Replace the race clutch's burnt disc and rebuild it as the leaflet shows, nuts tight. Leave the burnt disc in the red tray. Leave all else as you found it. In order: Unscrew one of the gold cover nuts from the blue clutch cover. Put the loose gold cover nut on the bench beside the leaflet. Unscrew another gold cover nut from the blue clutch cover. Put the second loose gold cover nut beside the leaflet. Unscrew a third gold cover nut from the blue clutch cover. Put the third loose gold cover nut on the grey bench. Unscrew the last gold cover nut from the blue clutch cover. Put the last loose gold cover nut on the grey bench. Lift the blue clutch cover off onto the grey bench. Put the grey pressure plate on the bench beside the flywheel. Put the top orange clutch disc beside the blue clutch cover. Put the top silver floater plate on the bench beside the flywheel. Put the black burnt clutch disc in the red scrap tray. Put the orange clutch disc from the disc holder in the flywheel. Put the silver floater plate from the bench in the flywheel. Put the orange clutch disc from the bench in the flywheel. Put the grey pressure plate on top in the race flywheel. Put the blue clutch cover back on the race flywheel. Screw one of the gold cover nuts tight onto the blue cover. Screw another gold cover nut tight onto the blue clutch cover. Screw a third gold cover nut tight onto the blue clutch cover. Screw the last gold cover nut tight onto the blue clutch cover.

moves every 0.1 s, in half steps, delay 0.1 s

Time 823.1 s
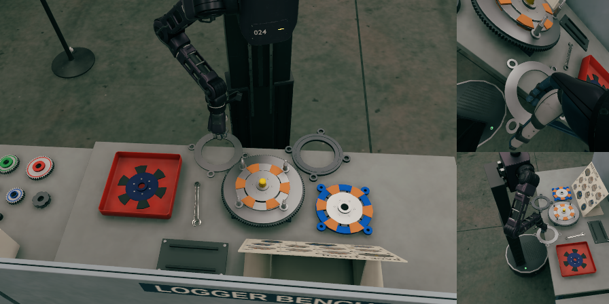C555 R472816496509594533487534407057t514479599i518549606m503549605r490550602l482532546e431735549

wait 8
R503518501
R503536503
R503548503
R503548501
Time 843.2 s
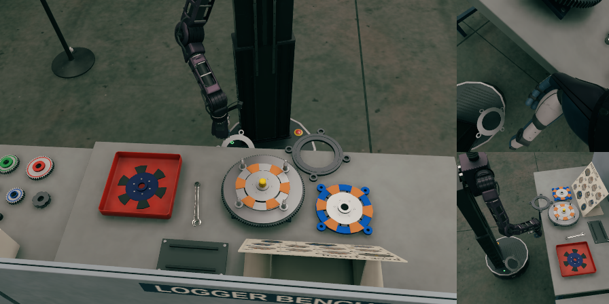C555 R473833510511583555490556418046t514480599i517538601m504539599r490540598l482532546e446751559

hold
hold
hold
R501500502
R497504514504504499500
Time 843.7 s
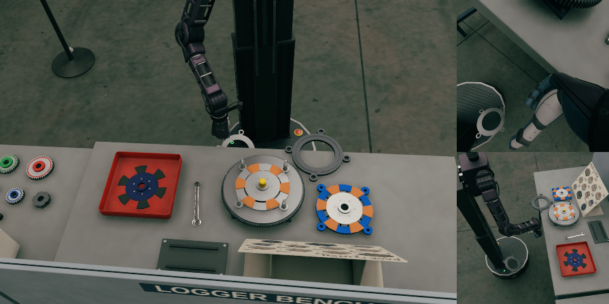C555 R473833510511583555490556418046t514480599i517538601m504539599r490540598l482532546e446751559

R490510541513512495500
R481518575524524490500e476492527
R472522608534534484500e466486538
R464520635543546483500e457480550
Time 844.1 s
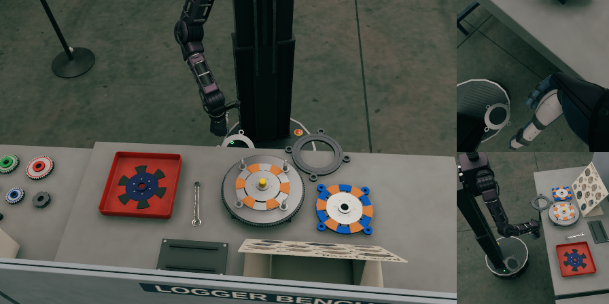C555 R472834517518578560486563423046t514480599i517538601m504539599r490540598l482532546e444750562

R457512655551558482500e452474558
R451498667556568484500e446466563
R446482664561578486500e444456564
R442468655561582491500e443448562
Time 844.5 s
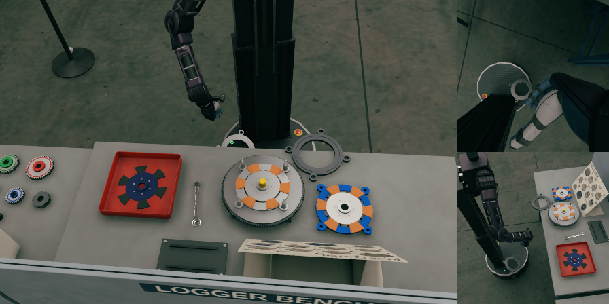C555 R464836549555549568471587460046t514479599i517538601m504539599r490540598l482532546e432743576

R436456640560586493500e443442557
R434448619556588499500e446438552
R432446594553584502500e452438541
R432446573548578507500e459440532
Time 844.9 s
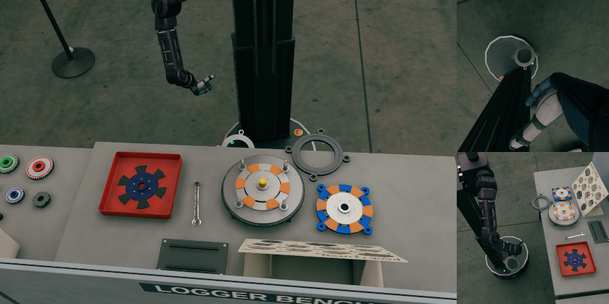C555 R454828572585527545466594508046t514479598i517538601m504539599r490540598l482532546e424735584

R436450554540570508500e464444523
R441454537532560509500e470450516
R451464524525548507500e478462509
R464474512517536506500e485472506
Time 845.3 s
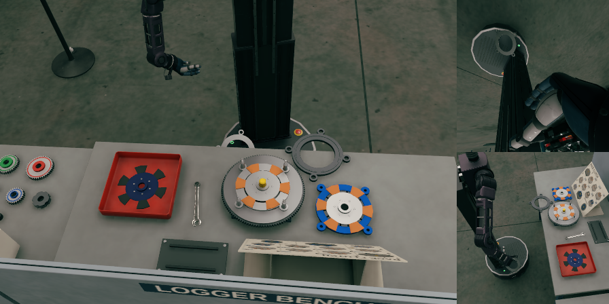C555 R442818583597524507476585548046t514479598i517538601m504539599r490540598l482532546e417723590

R477484507512522504500
R490492502505510502500
hold
R504498499
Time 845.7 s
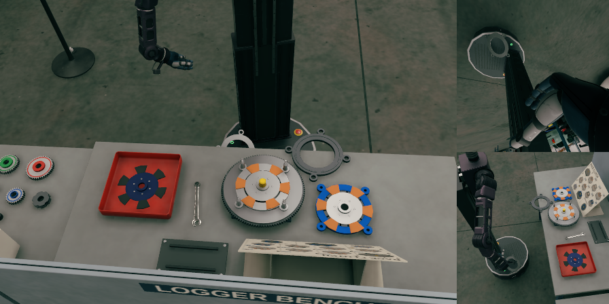C555 R436815585596527492483579559046t514479598i517538601m504539599r490540598l482532546e415719591

hold
hold
Ri500502500
Rt500502501i501513505m499507503r500498498
Rt499505503i502529507m499522508r501491488
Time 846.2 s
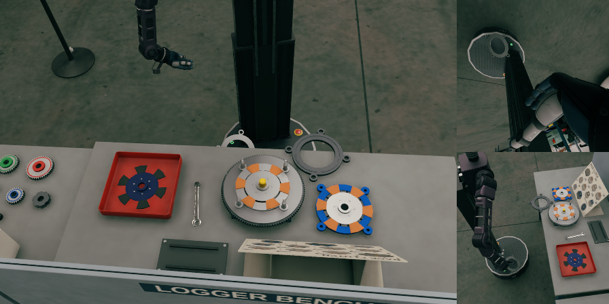C555 R436815585596527492483579558047t514480599i517539601m504539599r490540598l482532546e414719591

Rt499508504i502542504m500535508r502489472l500500502
Rt499508504i502538499m502542503r501495465l500501503
Ri501524496m502532498r500502472l500501503
Rm501518497r500503486l500501502
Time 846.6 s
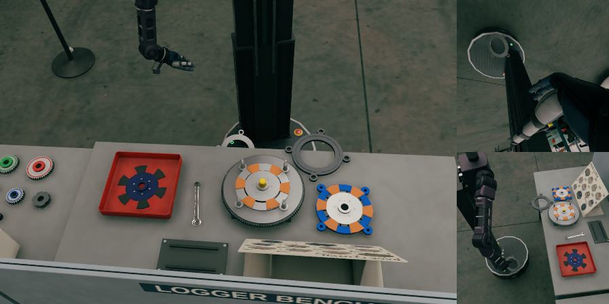C555 R436815585596527492483579558081t512487602i520583606m504578607r492530565l482532548e414719591

hold
Rr500500498
hold
R502500499
R502506499r500501499e501508497
R504514499e501516497
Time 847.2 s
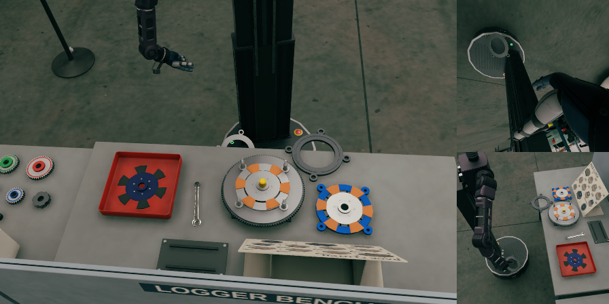C555 R436815585596527492483579558081t512489603i520589604m505589605r492533556l482533550e415720591

R503522497e499524498
R501528497e500530500
R502534499e500536500
R502540499e502544499
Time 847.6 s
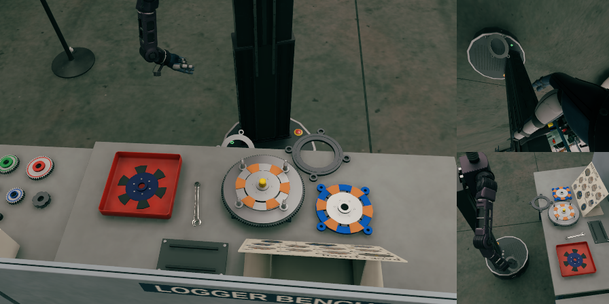C555 R436820585596527492483579558081t512489603i520589604m505589605r492534555l482533550e415725591

R504548499e504552499
R501556497e507560497
R502556499e506560500
R502552499e504554499
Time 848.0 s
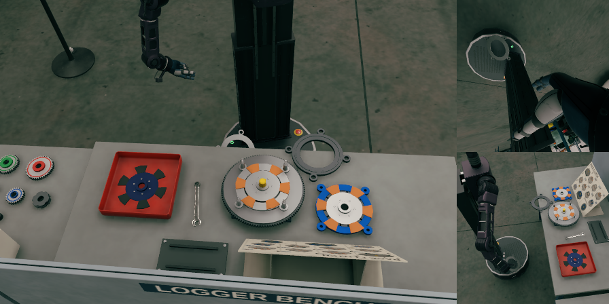C555 R436830585596527492483579558081t512489603i520589604m505589605r492534555l482533550e416736590

R504546499e500548500
R502546499e500548500
R502546499e500548500
R502546499e502550499
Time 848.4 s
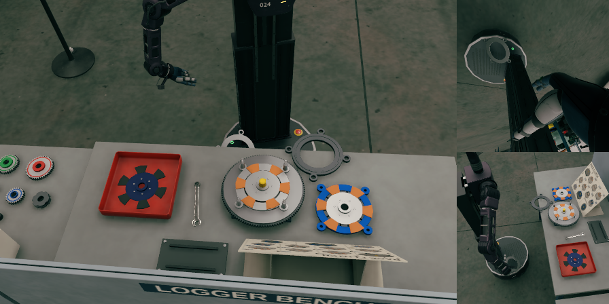C555 R436839585596527492483579558081t512489603i520589604m505589605r492534555l482533550e416745590

R503544497e499546498
R503544497e500548500
R502548499e502550499
R502546499e502550499
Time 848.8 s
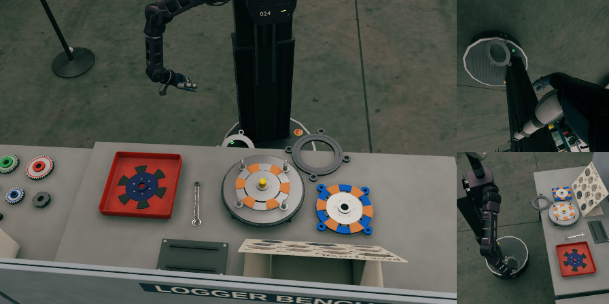C555 R436847585596527492483579558081t512489603i520589604m505589605r492534555l482533550e416752590

R502544499e499546498
R502546499e499548498
R502546499e500548500
R502548499e502552499
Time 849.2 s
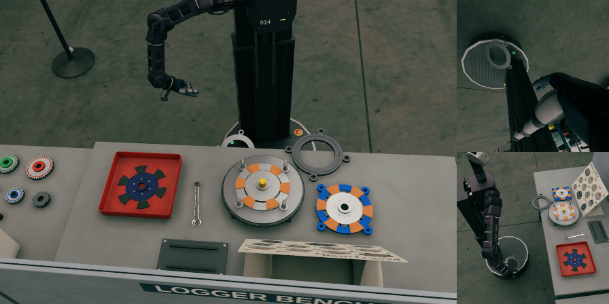C555 R436856585596527492483579558081t512489603i520589604m505589605r492534555l482533550e416761590

R502546499e502548499
R504546499e502548499
R501544497e500546500
R501544497e498546501
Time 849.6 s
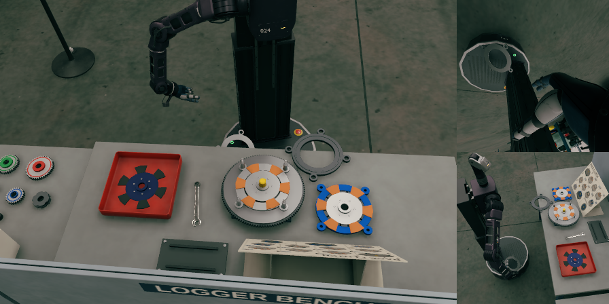C555 R436867585596527492483579558081t512489603i520589604m505589605r492534555l482533550e416772590

R502546499e500548500
R502546499e500548500
R502548499e502550499
R502548499e502552499
